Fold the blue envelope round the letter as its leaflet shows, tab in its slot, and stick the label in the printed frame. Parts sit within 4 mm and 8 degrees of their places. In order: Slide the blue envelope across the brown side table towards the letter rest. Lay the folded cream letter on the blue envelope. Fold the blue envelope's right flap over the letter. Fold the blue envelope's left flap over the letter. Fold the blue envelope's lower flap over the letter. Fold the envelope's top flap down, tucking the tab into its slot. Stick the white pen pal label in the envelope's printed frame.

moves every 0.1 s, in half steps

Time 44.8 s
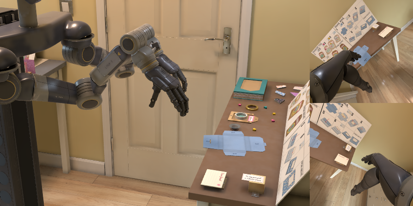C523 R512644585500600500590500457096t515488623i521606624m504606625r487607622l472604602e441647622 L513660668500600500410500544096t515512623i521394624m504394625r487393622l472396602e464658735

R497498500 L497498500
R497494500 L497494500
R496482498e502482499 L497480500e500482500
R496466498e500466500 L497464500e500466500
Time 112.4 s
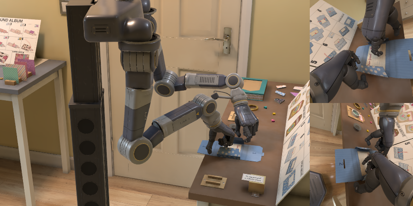C523 R561710636492600495580510559045t515507619i515589620m506544574r490540566l479539560e485677579 L588709654501600497467504594024t516480607i516426608m506457574r490460566l479461559e512670711

Le491512463
Ri500507501 Le492512464
Ri500504501 Le493510466
Ri500501501 Le494508467
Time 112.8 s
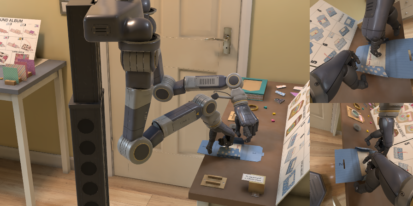C523 R561710636492600495580509559048t515507619i514595620m506544574r490540566l479539560e484677578 L588709654501600497467504594024t516480607i516426608m506457574r490460566l479461559e510673703

R497508495t500505493i501486489 L502496506
R497498495t501512487i502481488 L504486517
R502482499498502504500t501512488i502482489 L504476527498496501500e502498499
R503466505503500500500t499503499i500497501m500500499 L497472534497490502500
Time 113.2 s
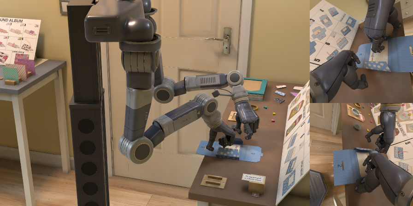C523 R561709636490599494580511559028t516517609i516577609m506544574r490540566l479539560e485677580 L589707657501600496466504594024t516480607i516426608m506457574r490460566l479461559e510673700

R508466511508498497500t500509498i501490497m500500497r500500498l500500498 L484478533494482502500
R517474517511494495500t501504498i501495498m500500499r500500499l501500500 L474486528492472503500
R525484522514492495500t501512493i502488493m500500498r500500498l500500498 L468492525491468504500
R535492522513490498500t501497498i500504500m500500502r500500501l500500501 L467494523489466505500
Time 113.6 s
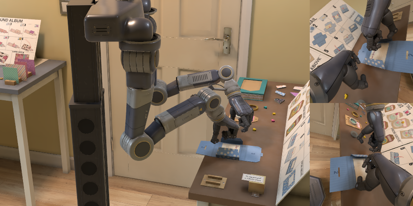C523 R565704640493600501578505563017t516525606i517569606m506544572r490540565l479539559e486677587 L584703663500600490449508586024t516480607i516426608m506457574r490460566l479461559e500676699

R543496519514488500500t500495500e517496576 L467494523488466504500
R549500517516488501500 L467494523490466502500
R550504516516488501500 L458498520492472503500
R549508514514490502500 L443502516494480499500
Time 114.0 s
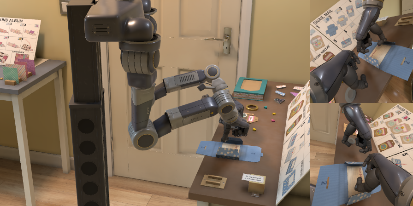C523 R576704645491599512572498570024t516520606i517574607m506544574r490540566l478539560e491675604 L576702668501598482429513569024t516480607i516426608m506457574r490460566l479461559e486678693

R544516511511490502500 L426506513497488495500
R541526506510492503500 L409510510500496493500
R530532501507494503500 L401512509502502489500
R517530500504498502500 L401512509502502489500
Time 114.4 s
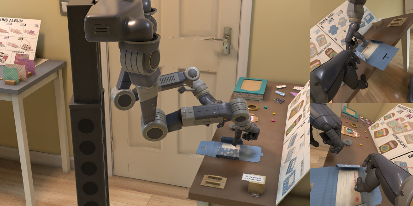C523 R585709647487597519567495574024t517520606i517574607m506544574r490540566l478539560e500672612 L558704671508598481427519566024t516480607i516426608m506457574r490460566l479461559e464673681

R509528499 L401514506503502490500e402448451
R503526500500500500500 L400514507503502490500e399440475
R498522501 L413512508501502492500e407440500
R498516501 L434510507501502494500e433452506
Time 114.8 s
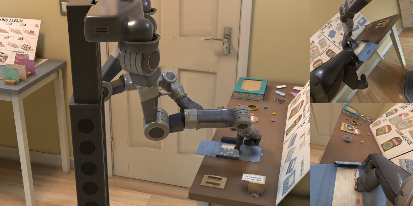C523 R586714647486597519567495574024t517520606i517574607m506544574r490540566l478539560e501672613 L537707672516597483429523567024t516480607i516426608m506457574r490460566l479461559e442660674

R499512498 L459506504500502497500
L484504502
Rt499500501 L497502500500500500500
L500502500
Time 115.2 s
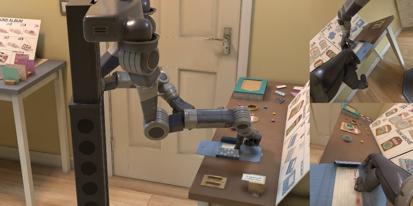C523 R586715647486597519567495574024t517520606i517574607m506544574r490540566l478539560e502672613 L532708673517597483430524567024t516480607i516426608m506457574r490460566l479461559e437656674

R497512500
hold
hold
Rt498499502 Lt504498501i500497502m500500501
Lt523487503i500482508m500501515r500501505l500500501
